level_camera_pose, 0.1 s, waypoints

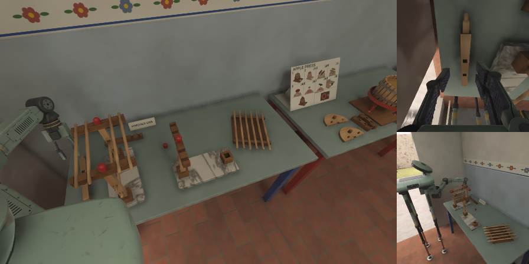R -608 723 473, 18 92 -36, 89 0 45, 50. Base. Camera 1590, 0 76 64, 100 0 0
R348681368518592464589500545050 B500500500

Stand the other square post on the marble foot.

R349691369519591463589500545050
